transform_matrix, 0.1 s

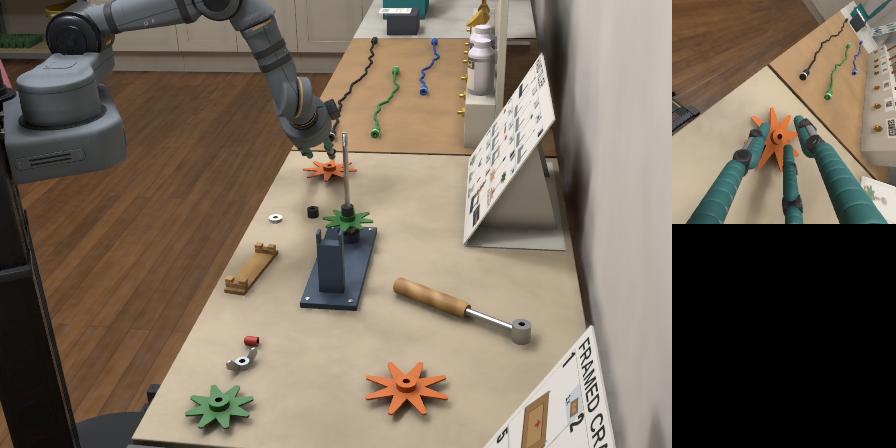R 599 161 74, 39 64 -67, 35 56 75, 44. Base. Camera 43 -1511 792, 29 84 -46, 94 -35 -4
matrix: -0.851 0.354 0.388 0.599 0.525 0.564 0.637 0.161 0.007 0.746 -0.666 0.074; gripper: 0.044
base: 0.000 0.000 0.000

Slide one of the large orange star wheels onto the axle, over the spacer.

matrix: -0.851 0.354 0.388 0.602 0.525 0.564 0.637 0.163 0.007 0.746 -0.666 0.071
